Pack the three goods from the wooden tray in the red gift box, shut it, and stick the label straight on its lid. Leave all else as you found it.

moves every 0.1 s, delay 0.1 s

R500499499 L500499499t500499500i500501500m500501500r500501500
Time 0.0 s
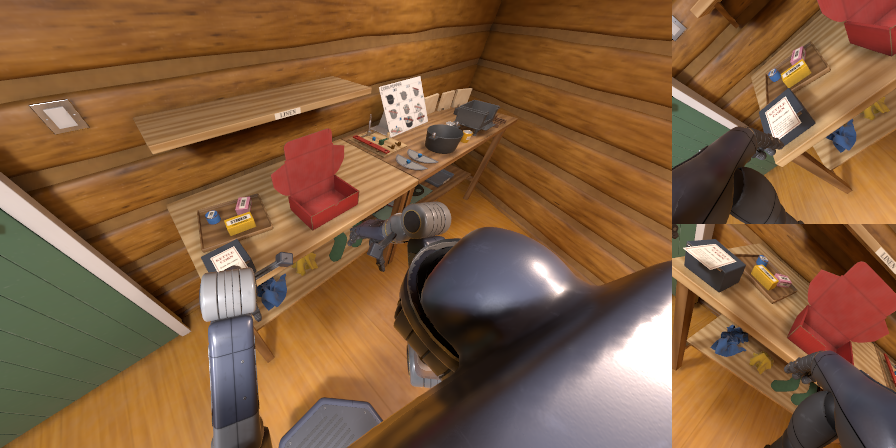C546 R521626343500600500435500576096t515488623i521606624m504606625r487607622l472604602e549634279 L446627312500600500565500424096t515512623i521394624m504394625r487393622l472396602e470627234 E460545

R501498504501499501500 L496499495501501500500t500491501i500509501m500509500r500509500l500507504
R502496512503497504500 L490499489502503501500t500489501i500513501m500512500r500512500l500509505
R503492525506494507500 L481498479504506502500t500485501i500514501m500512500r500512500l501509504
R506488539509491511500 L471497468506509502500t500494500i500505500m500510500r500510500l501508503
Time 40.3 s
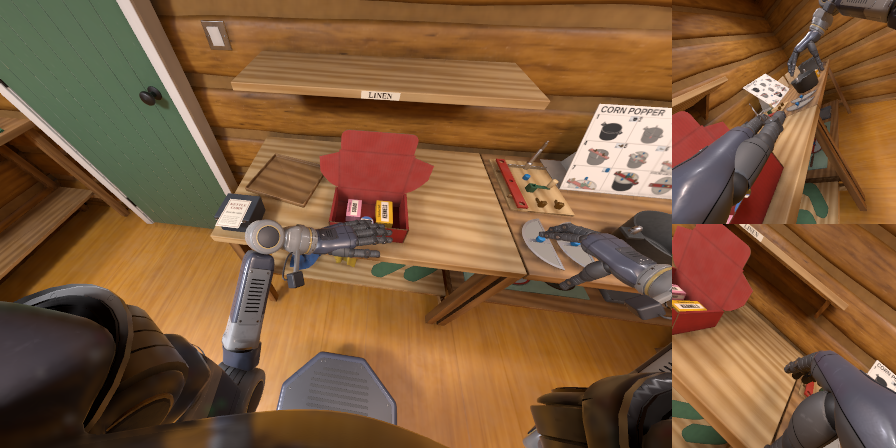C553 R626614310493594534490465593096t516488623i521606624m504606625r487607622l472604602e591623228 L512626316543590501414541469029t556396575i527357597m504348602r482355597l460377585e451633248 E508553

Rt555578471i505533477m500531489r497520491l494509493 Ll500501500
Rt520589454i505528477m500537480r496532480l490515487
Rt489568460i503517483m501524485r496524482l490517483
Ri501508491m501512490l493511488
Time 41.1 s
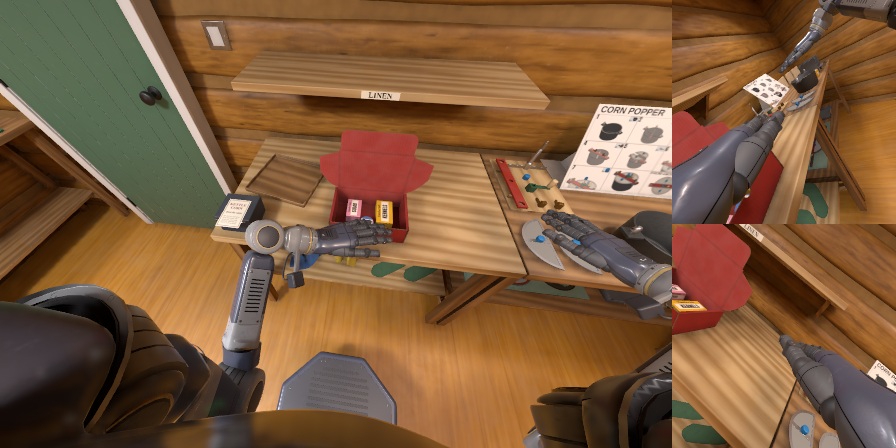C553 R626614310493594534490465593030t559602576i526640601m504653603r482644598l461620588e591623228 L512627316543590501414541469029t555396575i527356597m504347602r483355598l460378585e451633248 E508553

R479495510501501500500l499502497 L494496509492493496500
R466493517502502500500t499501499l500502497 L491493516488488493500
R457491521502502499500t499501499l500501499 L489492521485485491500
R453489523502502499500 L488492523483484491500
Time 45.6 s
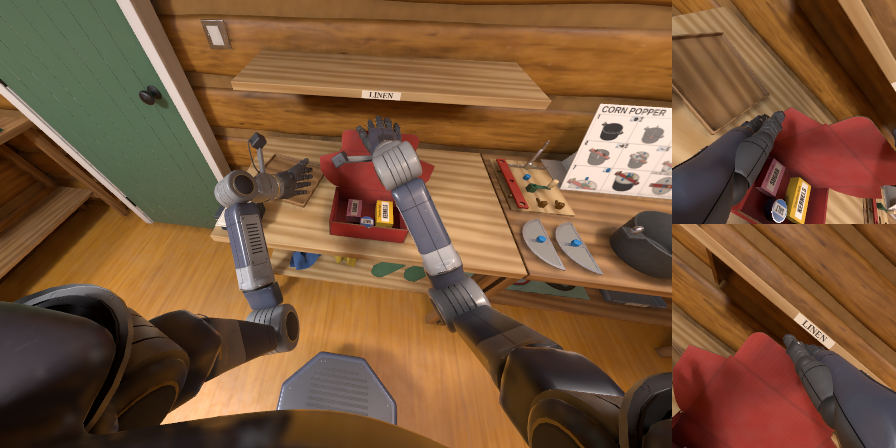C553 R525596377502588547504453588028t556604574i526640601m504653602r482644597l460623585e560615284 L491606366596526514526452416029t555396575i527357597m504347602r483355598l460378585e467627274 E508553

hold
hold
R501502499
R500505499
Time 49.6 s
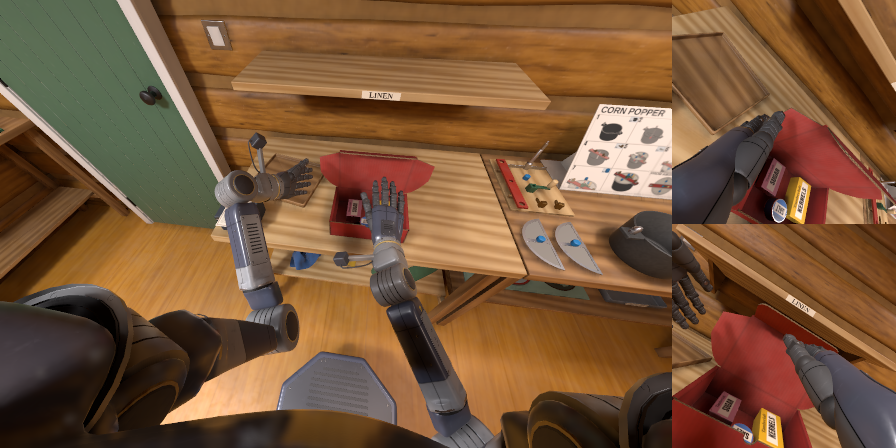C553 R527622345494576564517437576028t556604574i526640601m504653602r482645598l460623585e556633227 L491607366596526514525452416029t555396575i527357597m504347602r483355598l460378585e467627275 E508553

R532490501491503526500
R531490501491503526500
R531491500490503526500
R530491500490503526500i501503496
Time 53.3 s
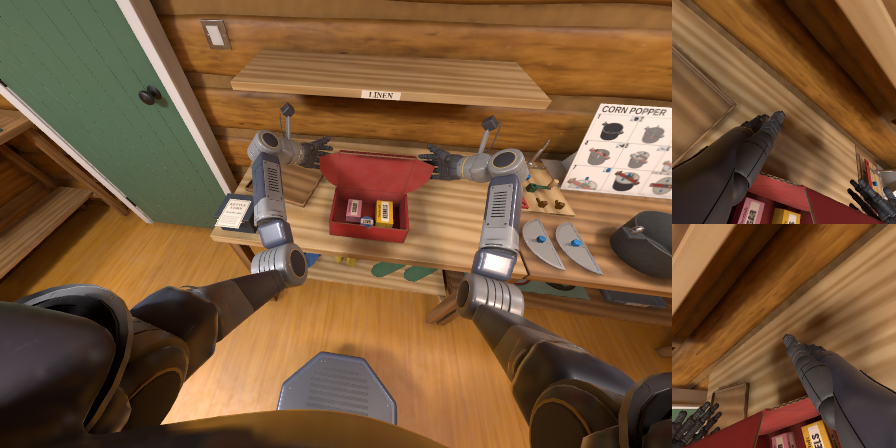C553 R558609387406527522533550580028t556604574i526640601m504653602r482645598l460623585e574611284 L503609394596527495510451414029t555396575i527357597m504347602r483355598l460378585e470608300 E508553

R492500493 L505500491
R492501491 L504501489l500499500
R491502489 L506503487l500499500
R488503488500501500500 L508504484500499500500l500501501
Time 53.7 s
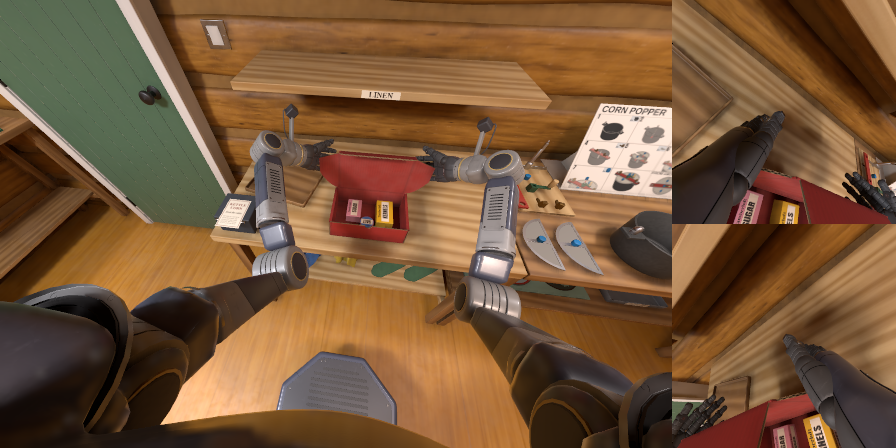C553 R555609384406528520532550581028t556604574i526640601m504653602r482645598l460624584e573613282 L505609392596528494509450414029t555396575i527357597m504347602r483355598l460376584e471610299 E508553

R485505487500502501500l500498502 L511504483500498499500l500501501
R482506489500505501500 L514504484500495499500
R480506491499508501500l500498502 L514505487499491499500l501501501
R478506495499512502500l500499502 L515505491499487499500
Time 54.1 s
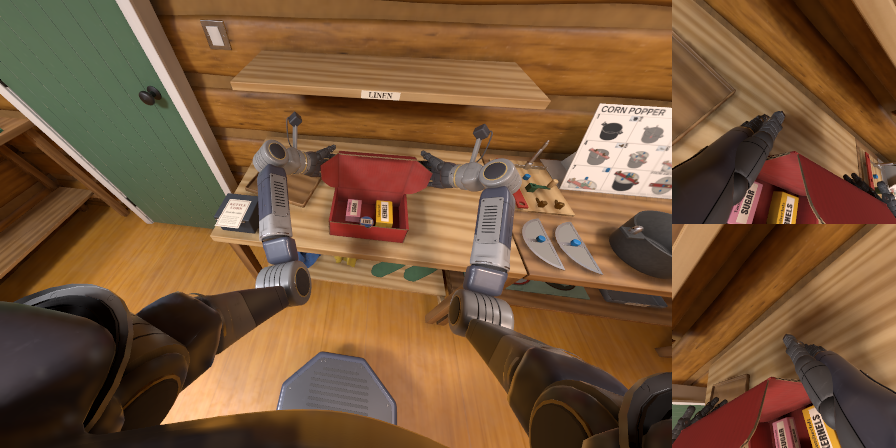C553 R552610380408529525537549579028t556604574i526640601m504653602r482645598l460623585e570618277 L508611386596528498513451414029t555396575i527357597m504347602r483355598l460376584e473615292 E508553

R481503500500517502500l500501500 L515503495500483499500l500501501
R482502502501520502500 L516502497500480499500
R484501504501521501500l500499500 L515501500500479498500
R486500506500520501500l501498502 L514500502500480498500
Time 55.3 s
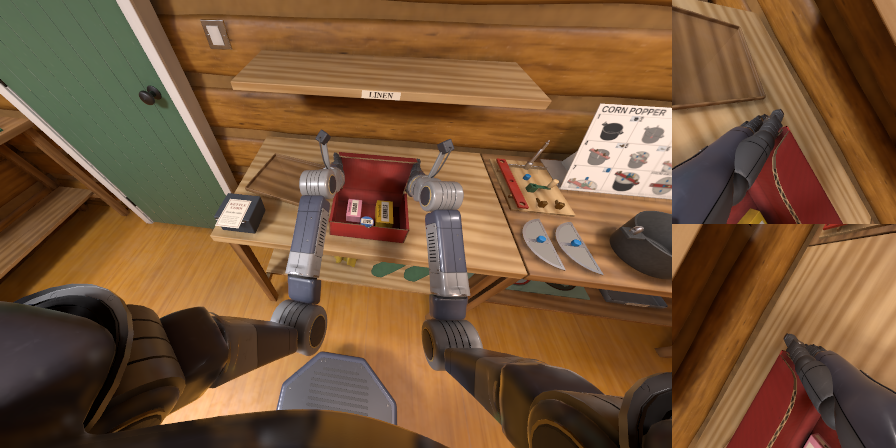C553 R542612384433526569571551549027t555605573i526640601m504653602r482645598l460623585e557626267 L518613388584526548554448433028t555395572i527357597m504347602r483355598l460377585e481621274 E508553

R492500499501499500500t500498504 L507500496t499502504
R492502498t497499504 L507502495502501500500t499502504
R492504493504498500500 L506504491504501499500
R491506488507498500500t499498504 L504506486507502498500t499502504
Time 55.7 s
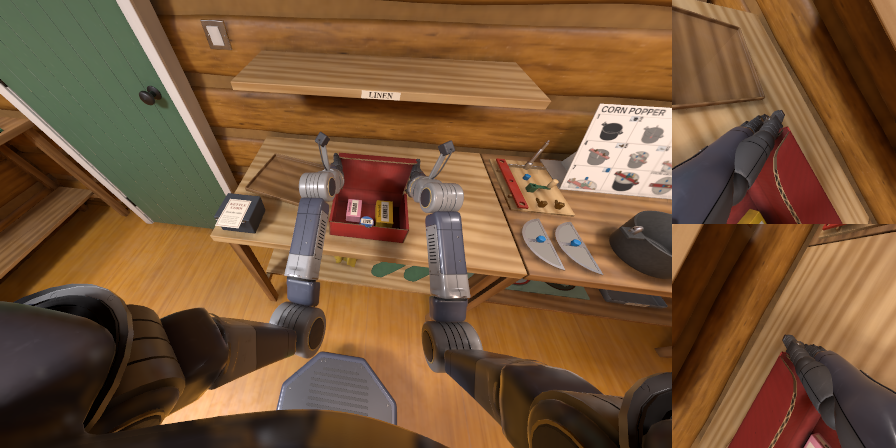C553 R542612384433524570570550550028t556604574i526641601m504653602r482645598l460623585e557626267 L517613387584524549554450432029t556396574i527357597m504347602r483355598l460377585e481622274 E508553

R491509483510496499500 L503509481510505499500
R491511480511493497500 L502510479511507500500
R493512479510487494500 L500512478511512502500
R495513478509482491500t498499502 L498513478512518505500
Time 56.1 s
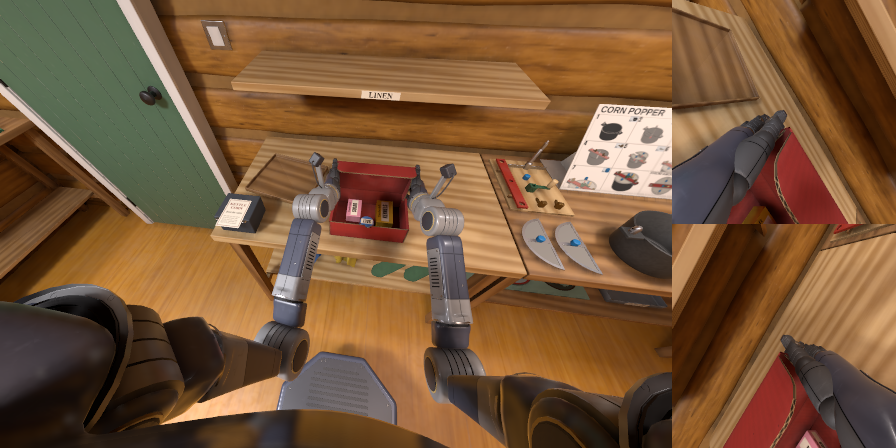C553 R541615376428516568568540562029t558603575i526641601m504653602r482645598l460623585e557631255 L516615380588516546548460422030t558397575i527357597m504347602r483355598l460377585e473628266 E508553

R497515478508479489500t498499502 L496514478511521508500
R498515479508477487500t499499501 L495515479511523511500t496500503
R500516479509478484500t499499501 L493517480513523512500
R501518479510479483500t499499501i500499500 L493519480514521513500t495499502
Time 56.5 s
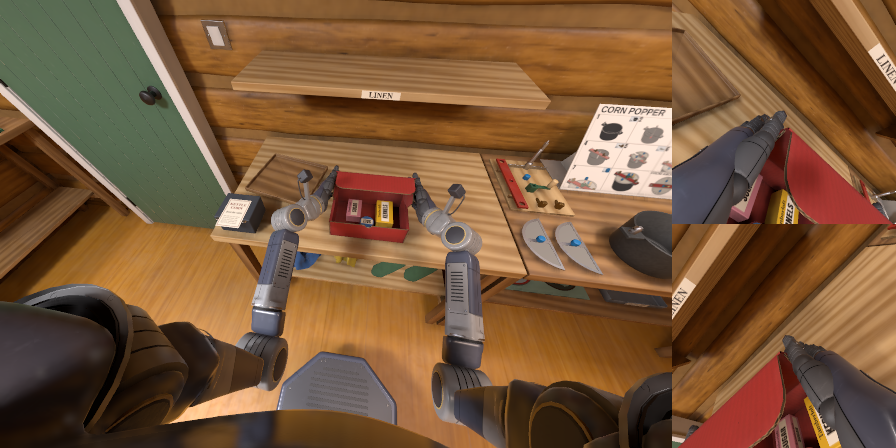C553 R542621366414522547551520584029t555603575i526641601m504653602r482645598l460623585e559632248 L512621371595522521525480405030t557397575i527357597m504347602r483355598l460377585e462632261 E508553

R501519481510481483500t500499501i501503496 L493520482514518513500
R501519483510485483500 L493522484514515513500t497500501
R501520485510489484500 L494523486513511512500t498500501
R500521488509493485500 L495522488512507511500
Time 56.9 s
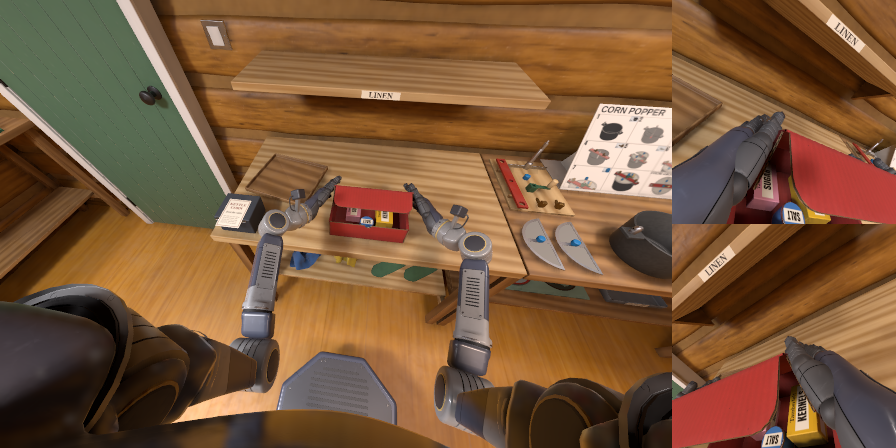C553 R545630358412537531532497595028t552604575i527640601m504653602r482645598l460623585e560632245 L508630364593537506505504400029t554396575i527357597m504347602r483355598l460377585e458632259 E508553

R500520490507497486500t503499501i500503496 L497521490510503511500t499500501
R500517491505499487500i500499500 L498519492508501510500
R499513494503499490500i500503496 L499514493506501508500t500500501
R498509497502500493500 L500510496504500506500
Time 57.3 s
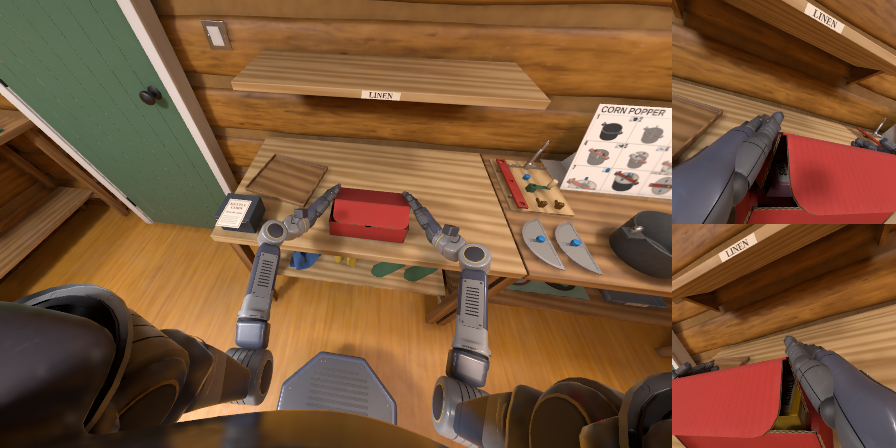C553 R546638354419549532527482595028t554604575i526639602m504653602r482645598l460623585e558633241 L506638361587549509500518402029t553395575i527357597m504347602r483355598l460377585e455633255 E508553

R498506498 L501506498
Lt503501501
Rt501500500i500499500 Lt501500500
Ri500503496
R499500499 L501500499499501501500t500500501m500501502
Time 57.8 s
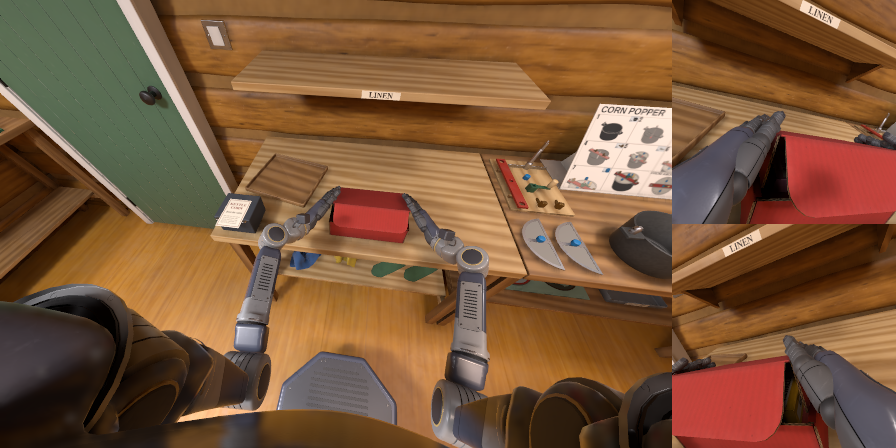C553 R546640354421551533527480594028t555604575i526640602m504653602r482645598l460623585e557633240 L505640360585551510500520402029t555396575i527357597m505347601r483355598l460377585e454633253 E508553

R501497500498498499500t502499500 L499497500498502501500t501501501
R504492501496497499500i501503495 L497492502496503501500t501501501
R508485502494496499500i500499500 L494485506493505503500t503501500m500500501
R512478501492495498500i501503496 L490479508491507504500t501501499
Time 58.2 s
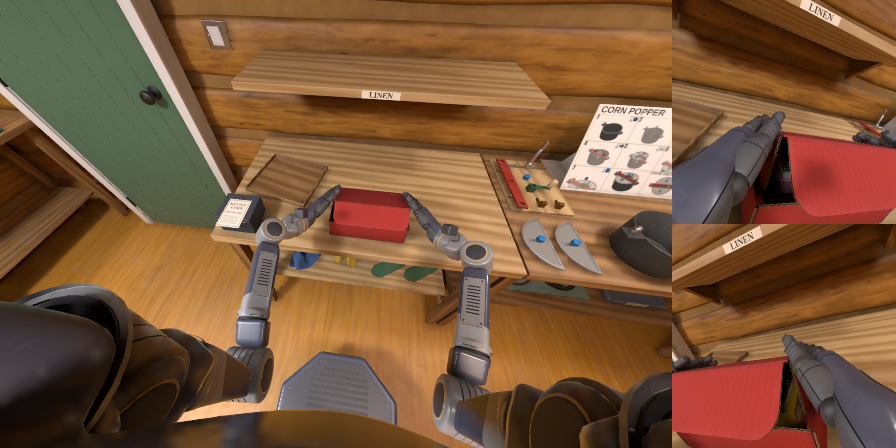C553 R547637354420553528523484596029t557603575i526641600m504653602r482645598l460623585e558633242 L504638361585553505496516401029t555396575i527357597m505347603r483355598l460377585e455633256 E508553

R514472493493494494500t499501500i500499500 L486473510493510506500t501500499m500500499
R513468483496493490500i500504495 L486469510496514509500m500499498
R510465475499492487500i500504495 L486466509499517511500m500499499
R507463471501492484500 L486466508500519512500t499499500e505473556
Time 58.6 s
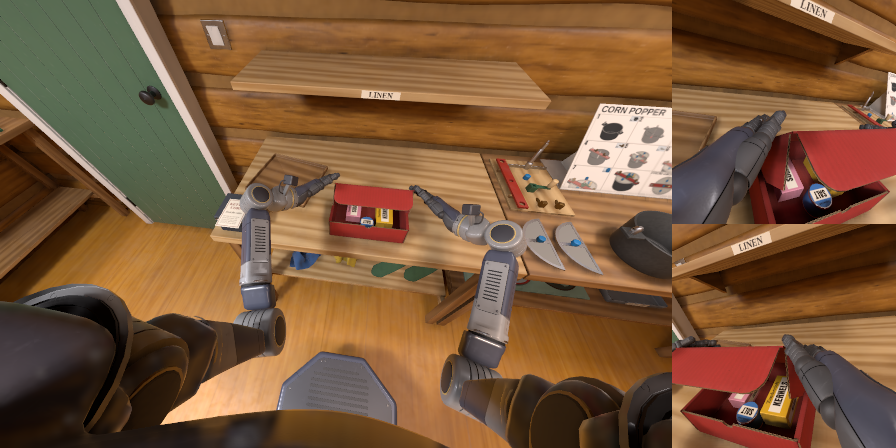C553 R553625349425564516513490599028t556604575i526639602m504653602r482645598l460623585e564631250 L499626365578561486478506403030t556396574i527357597m505346602r483355598l460377585e460629273 E508553

R503465470501492483500e515495509 L490469508501520513500m500501501
R498470471501491483500 L495474507501520513500m500500499
R488480475502490482500 L503486504501520513500t501500500m500500499
R476489480502490482500 L513497502501521513500t499500500m499500500
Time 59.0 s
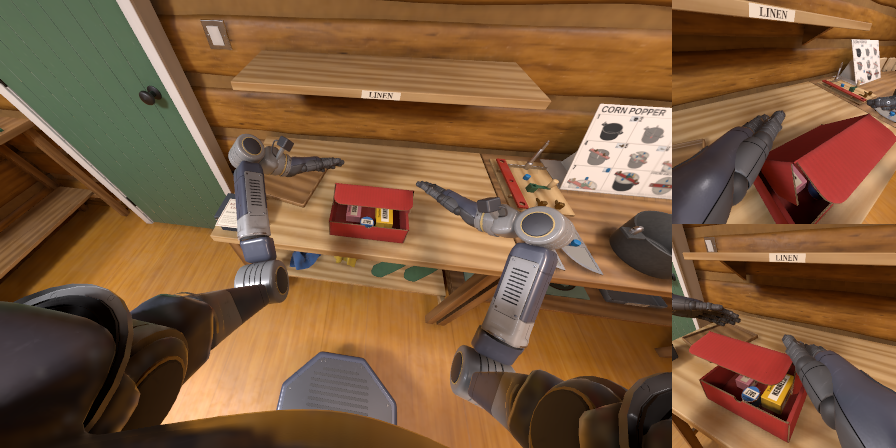C553 R555612337442581510498487599028t556604575i526641601m504653602r482645598l460623585e569629253 L494615368557575466450499414030t556396574i527357597m505346601r483355598l460377585e460617295 E508553

R468495483502491482500 L520505500501521513500t499500500m500500501
R464498484502491483500i500499500 L524509499502520513500t499500500
R464500484502491483500i501503496 L525510498502519512500
R468501486502492484500 L522510498501518511500t498499500
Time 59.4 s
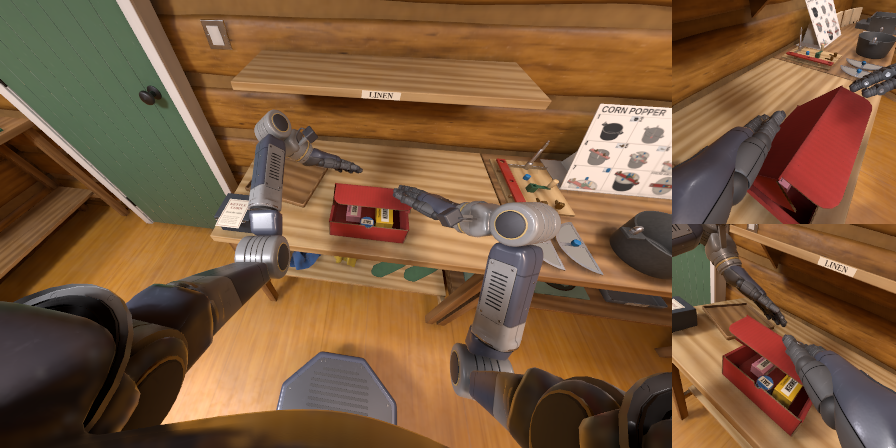C553 R542611329465593506481487597027t556604575i526639602m504653602r482645598l460623585e569629255 L503618367528584453426488434030t556396574i527357597m504346602r483355598l460377585e462606305 E508553

R476500490501494489500 L517507499501513508500t500499500
R484500493501496493500 L511504499501508505500
R492499496i500503496 L505502499501504502500
R497500497500499499500 Lt501500500
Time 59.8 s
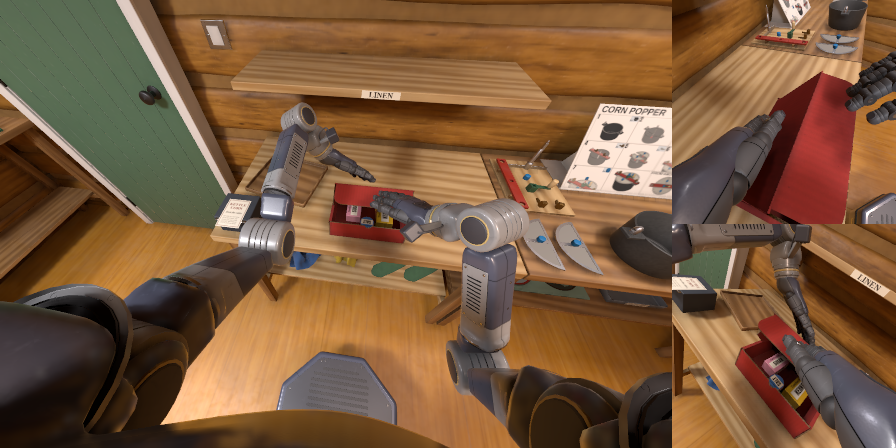C553 R533612326479598506471489595028t556604575i527641601m504653602r482645598l460623585e568628258 L508621367510586450417479448029t556396574i527357597m505346602r483355598l460377585e465598310 E508553

Ri500499500
Ri500503496
hold
R500503499 L499500497t498500501
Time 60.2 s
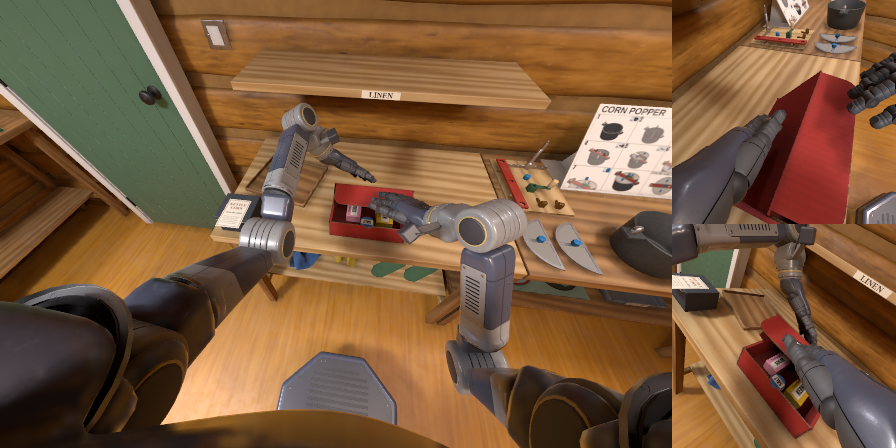C553 R533612325480598505471489595028t556604575i526639602m504653602r482645598l460623585e568628258 L508621367510587451417480448030t557396574i527357597m505346602r483355598l460377585e465598310 E508553

R499507497 L499502495
R499512495500500501500i500499500 L498504492
R499517493i501503496 L497506490t499499500
R499520492 L497507489
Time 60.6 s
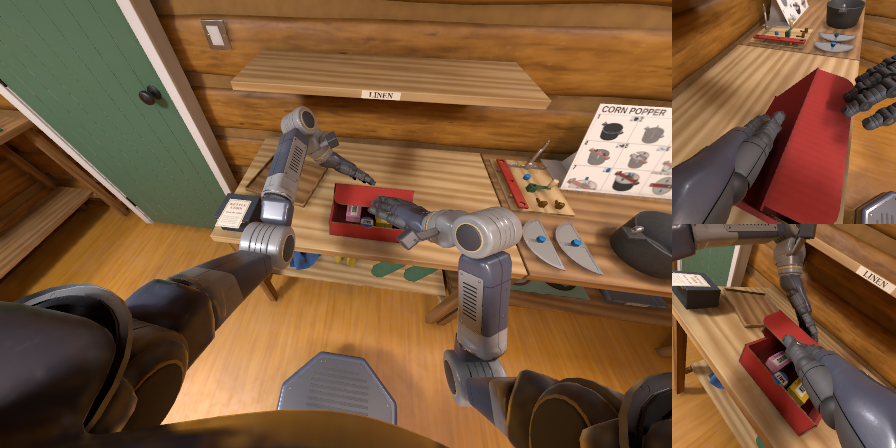C553 R533616324479598505471489595027t556604575i526639602m504653602r482645598l460623585e566630254 L508622365510587451417480448030t555396575i527357597m505346602r483355598l460377585e465600309 E508553

R499522493500501501500 L497507489
R499523495 L498507490500500499500t498499500
R499523497i500503496 L498507491t496499500m500504503
R500523500i500499500 L499505493m500504503
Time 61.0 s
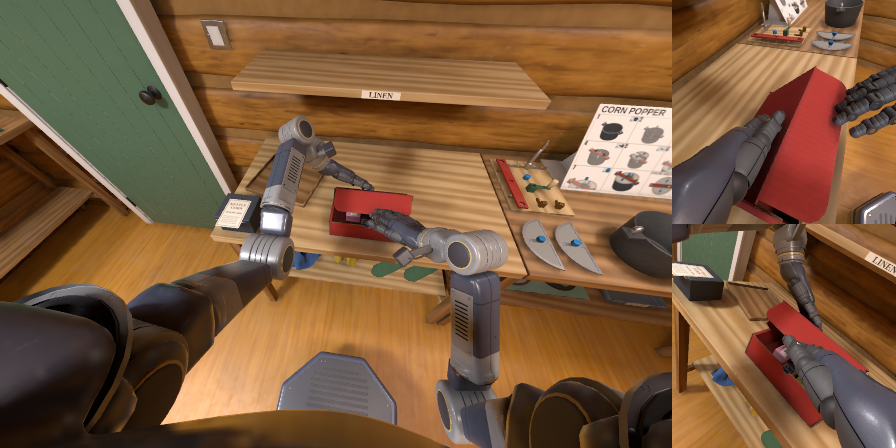C553 R532626322478597505472489595028t556604575i527641600m504653602r482645597l460623585e560633242 L507626361511587451417481447030t555396574i527356596m504345601r483355598l460377585e464605306 E508553

R500522503i500503496 L499504495t500500499i500501502m500502501
R501518506 L499503496t503501500i500501501
R501514508 L499502497r500499499
R501510509 L499502497500500501500i500499498m501502502
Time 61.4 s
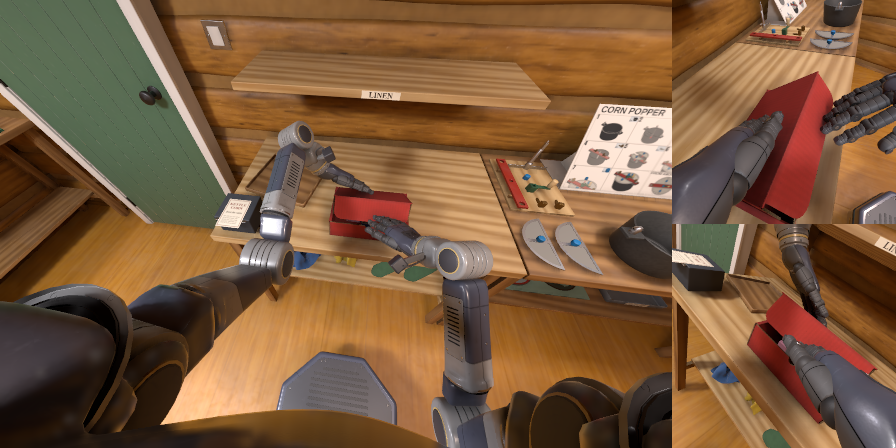C553 R532634324478597505472488595028t556604575i526641601m504653602r483645598l460623585e557633235 L507627360511587452417481447029t555396574i527357598m504345600r482354597l460377585e464608304 E508553

R501507510 Li500499498r500501500
R501505510i500499500r499501499 L500502498500500500500r500500499
R501503508i500503496 L500502498501500500500i500498498m501502503r500500499
R501502506r498501498 Li500498497r500501501
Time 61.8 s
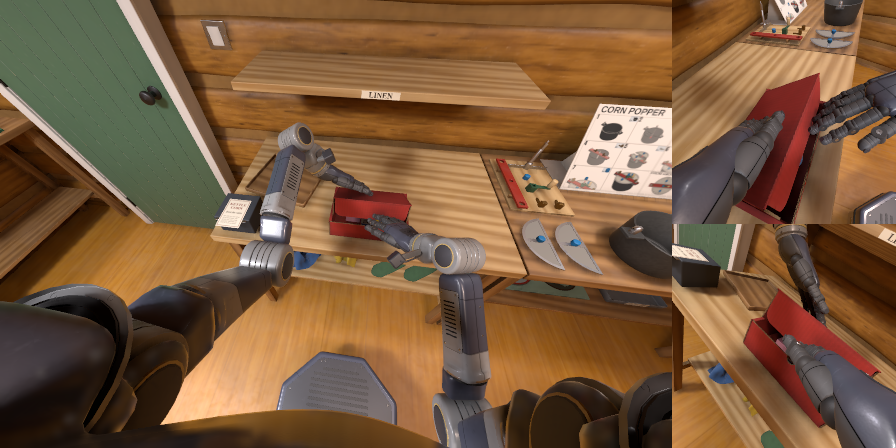C553 R533638328478597506472488595028t556604575i526639602m504653602r483644598l460623585e557633237 L507628360512587452417482447029t555396574i527358599m504346600r482354596l460377585e464608303 E508553

R500501504 Li500498497
R500500502 Li500498496m500502504
Ri500499500r498501499 Li500499498m500503504
Ri501502497r498502498 Li500498497m500503504r500501502
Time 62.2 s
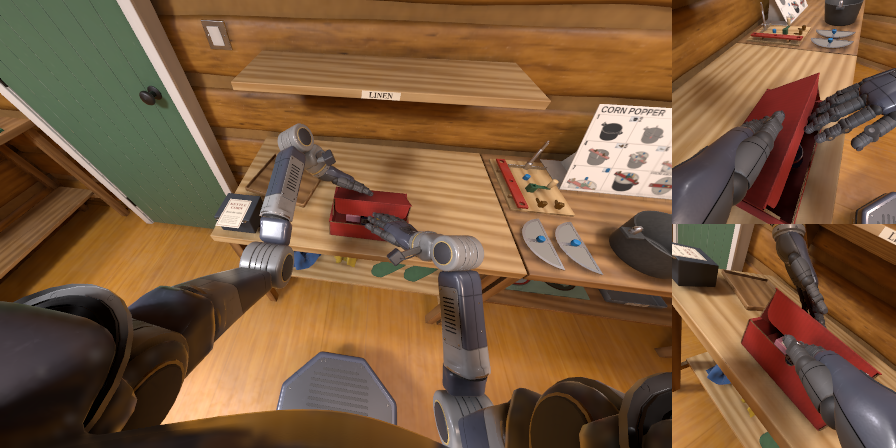C553 R533638330478597506472488595028t556604575i526641600m504653602r483644598l460623585e558633238 L507628360512588453417482446030t555396574i527357598m505345600r483355597l460377585e464609303 E508553

Rr497502498 Li500498498m500504504r500501501
R500500500r497501499 Lm500503503r500500501
R500501499i500504495r497502498 L499503498501501500500i500498497
R500502498 L499505497503501500500i500498497m500503504
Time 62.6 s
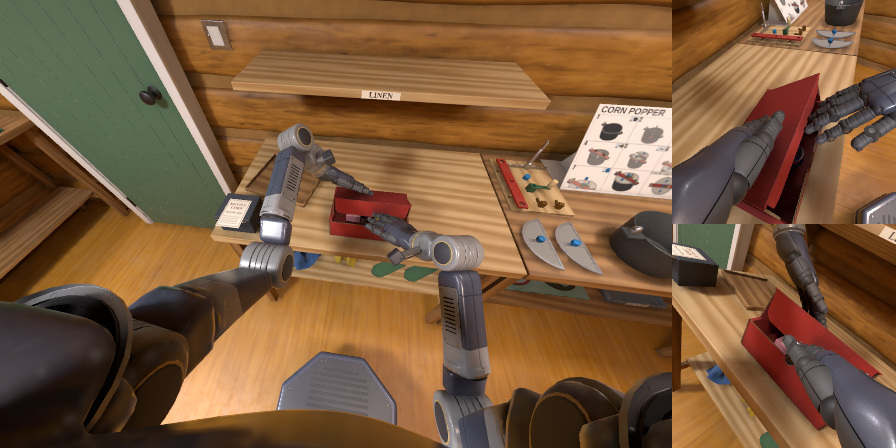C553 R533638330478597506472488595028t556604575i527640601m504653602r483644598l460623585e558633238 L507628360512588453417483446030t555396574i527356597m504346601r482354597l460377585e464609303 E508553

R500504497 L499508496505501500500m500504505r500502502
R500506496499500500500 L499512495507501500500i500499499r500504503
R499507495i500499500r497501498 L499514494508501500500r500503502
R500507494i500503496 L499515494509501500500i500499498m500504504r499500500
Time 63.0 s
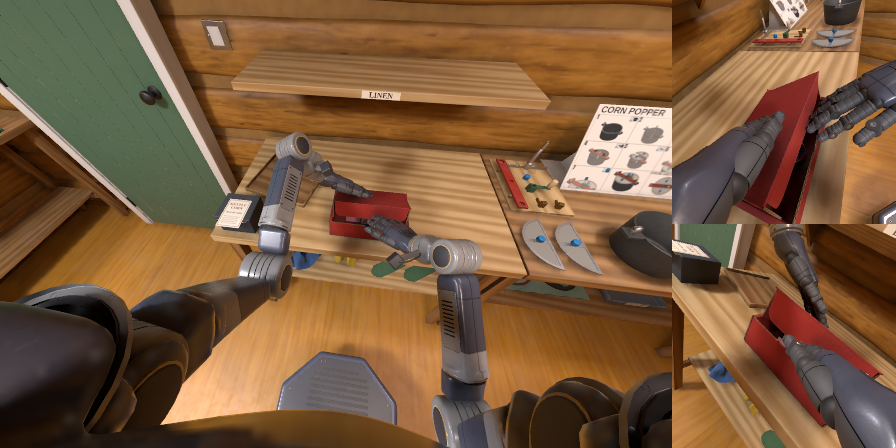C553 R533640328478597505471489595028t556604575i526641601m504653602r482645598l460623585e557633236 L506631359513592463417490446030t555396574i527357597m505346601r483356598l460377585e463613299 E508553

R506503492500499500500 L500517494510501500500i500498497r499501500
R513499491502496501500 L500518494510500500500i500499499m499504505r499501501
R524492489504492503500 L500518495509500500500m499505506r500501500
R534488489505489504500i500499500r498503497 L500518496509501501500r500501502
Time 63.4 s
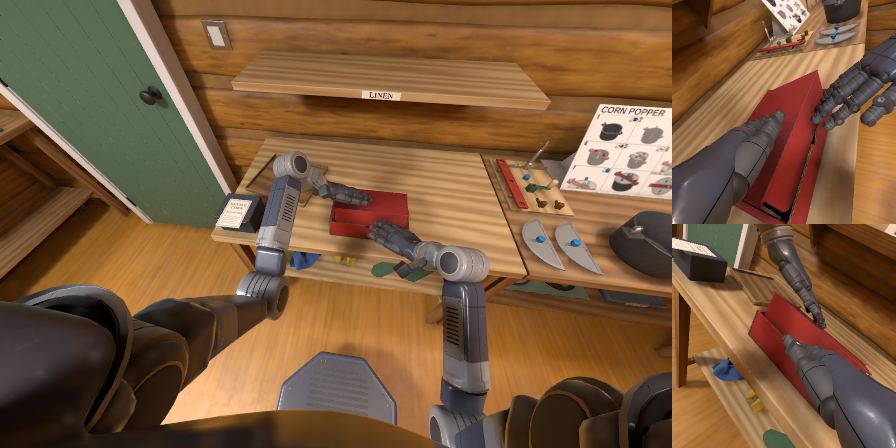C553 R537642325477597506467487594028t556604575i526641601m504653602r482643599l460623585e555633232 L506637358516596479417501445031t555396574i527356596m505345600r482355596l460377585e461620290 E508553

R541489497507487504500i501503496r499502498 L500517497509501501500i500499498m499505506r500501502
R543494506508486503500r502499501 L500517498508500500500m499505506
R545498516508485503500 L500516498507500500500
R545502522508485503500r502499501 L500515499506500501500i500498498m499506506
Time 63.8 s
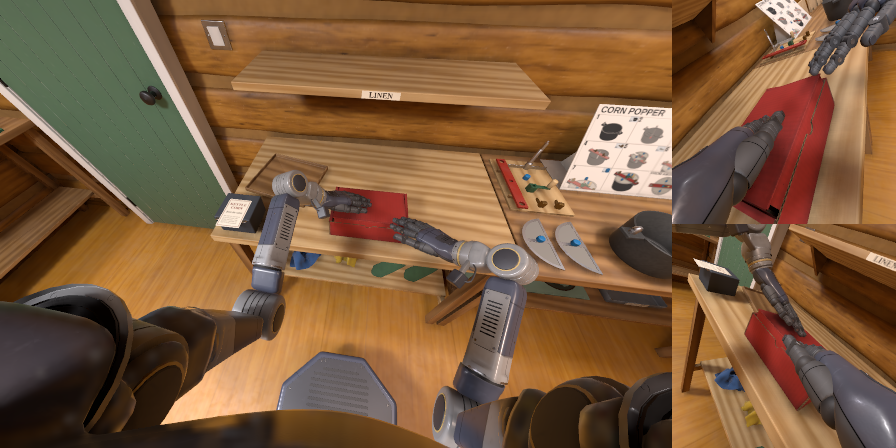C553 R554638326470595511450475583028t556604575i526640601m504653602r481645597l460623585e557633237 L506644358517598493417511445030t555396574i526357597m505346602r482355597l460377585e459625282 E508553

R541502523508487502500 L500513499505500501500i500499498
R533502519507490501500i500499500 L500511499504500501500i501498498
R520501511505494501500i500503496 L499505499502500501500i501500500
R509500505503497500500i500503496e511496505 L499500499i500501501m498505505
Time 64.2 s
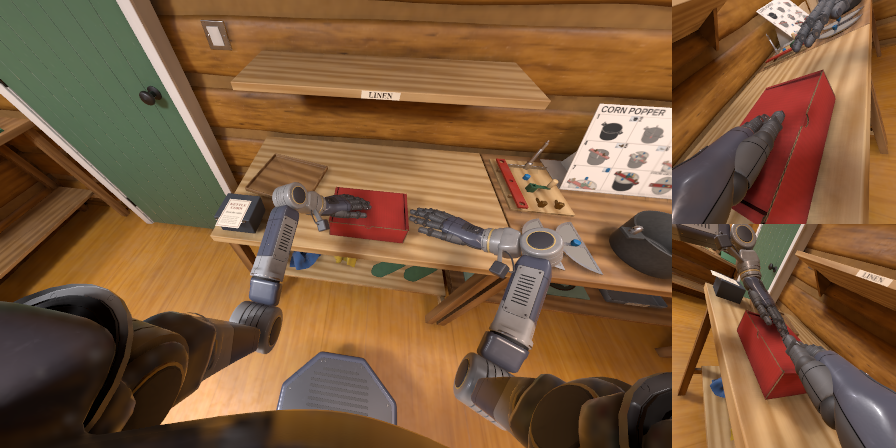C553 R570639335464592515438464569027t556604575i526639602m504653602r482645597l460623585e570630250 L506648358518598502417517447030t555396574i527355595m505346602r482355597l460377585e457628276 E508553

R503500503 L498492500500500501500
R501500505500498499500 L495485501501499500500
R500500514501493498500 L486483505505495497500m500501501r500500499
R501499525502489497500 L477486510511492494500m501497497
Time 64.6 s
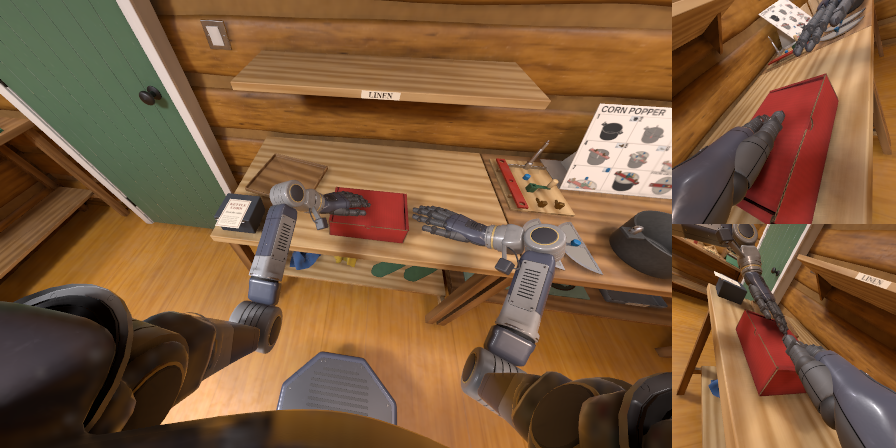C553 R572639337464592515434463566028t556604575i526640601m504653602r482645597l460623585e574629252 L505644359519598504418518446027t555396574i527357597m503351606r482356598l460377585e457628276 E508553

R503500535503485496500 L469490513515490492500m501496496r500499499
R504500542504482495500 L465493516518488490500
R505500543505482494500 L465495516518487489500
R504500539504484495500 L467496515517488490500
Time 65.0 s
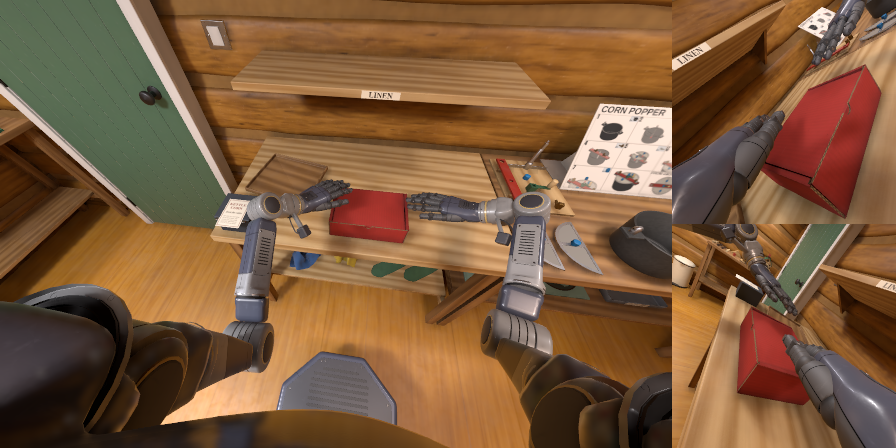C553 R574639354466594511418465546028t556604575i526640601m504653602r482645597l460623585e584618268 L492639366529591531432542440029t555396574i527357597m504347603r482355597l460377585e454631267 E508553

R503499528503488496500 L474497511513491493500
R502499518502492498500 L482498506509494496500
R501500509501496499500 L491498502505497498500
R500500502501499499500 L497499500
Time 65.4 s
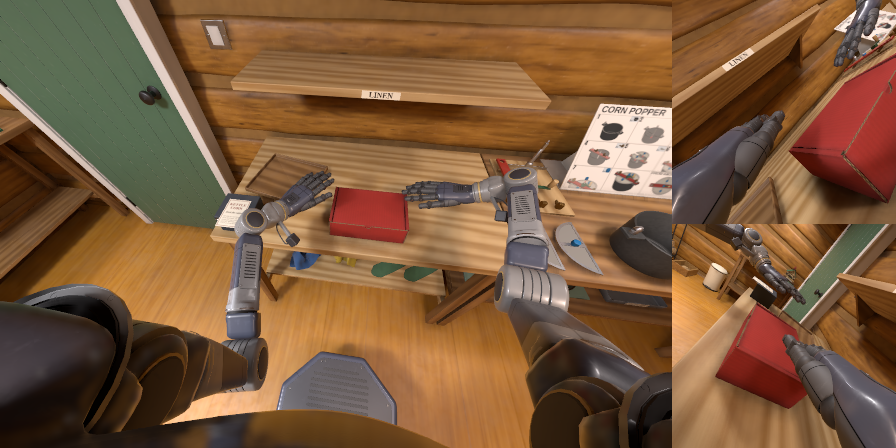C553 R575640365469595509410468530028t556604575i526640601m504653602r482645597l460623585e588602285 L482638371532581550443558442029t555396574i527357597m504347602r482355597l460377585e452633259 E508553

hold
hold
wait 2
Lt502501501i500501502
Lt517517510i499508509m501505505r500507507l500501501
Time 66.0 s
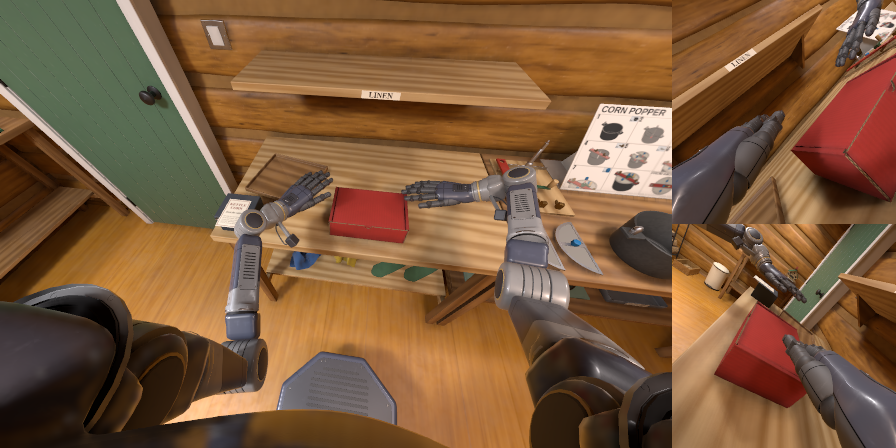C553 R575640365470595509410468530028t556604575i526640601m504653602r482645597l460623585e588601286 L482638371532580550444559442029t555396574i527357597m504347602r482355597l460377585e452633259 E508553

Lt522545528i499517516m502519515r502543523l502515512
Lt503573543i498531523m502531520r506588508l510558516
Lt462589540i498524516m501539516r507592470l517579488
Lt441576523i499517509r505558449l515563462
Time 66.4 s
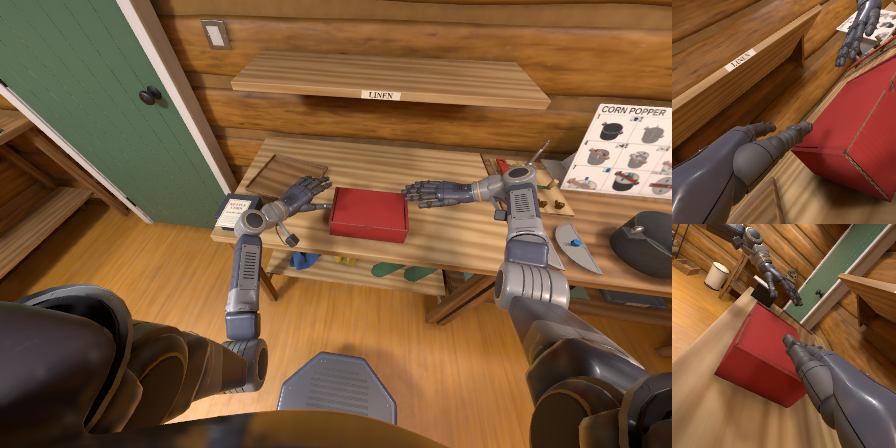C553 R575640365470595509410468530028t556604575i526640601m504653602r482645597l460623585e588601286 L482638371532580550444559442051t577435600i525374613m506365617r485401620l464398600e452633259 E508553

Li499510505m500515503r502519462l512526463
Lt474521497l505503483
Lt492507498r500500494l502500494
Lt497503499r500500496l501499496
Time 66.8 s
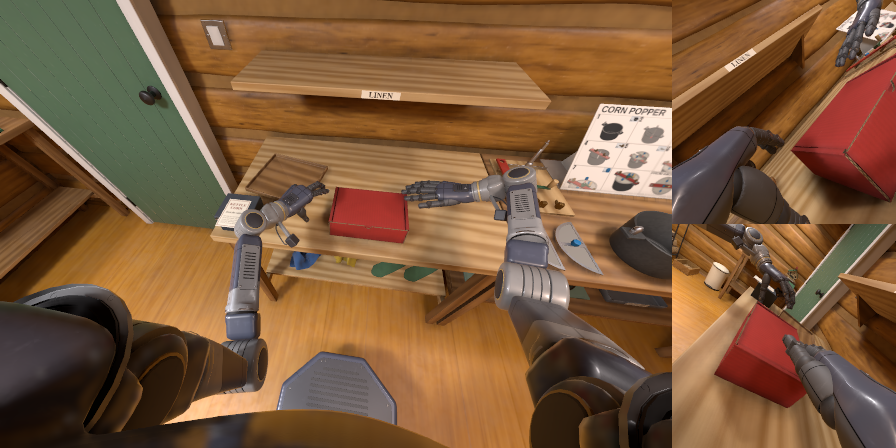C553 R575640365470595509410468530028t556604575i526640601m504653602r482645597l460623585e588601286 L482638371532580550444559442096t519510624i524393624m506393625r490460570l478462564e452633259 E508553

Lr500500498l501500498
Lt499500500r500500499l500500498
L497499498500499499500t499493501i500511501m500508499l500500499
L491498494500498499500t500488501i500516501m500512499
